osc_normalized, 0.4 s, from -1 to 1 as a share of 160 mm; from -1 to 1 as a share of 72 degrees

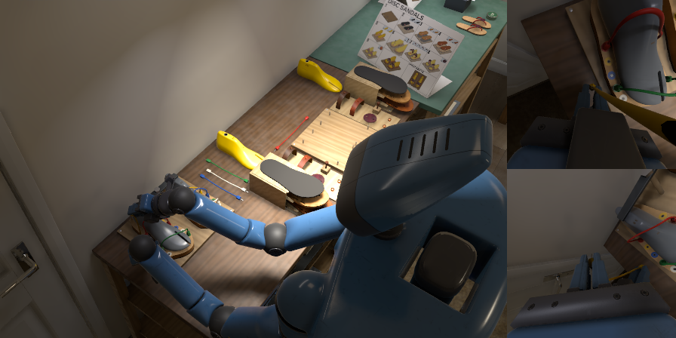R 720 154 1057, 76 21 -61, -42 -55 -72, 11. L 674 183 880, 36 -26 -90, -56 -83 2, 11. Base. Camera -119 680 2285, 40 -54 -75, -80 -60 0

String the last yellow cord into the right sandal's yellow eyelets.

[0.012, -0.072, -0.042, 0.039, 0.064, -0.035, 1.00, 0.027, 0.004, 0.037, 0.007, 0.014, -0.076, 1.00, 0.000, 0.000, 0.000]
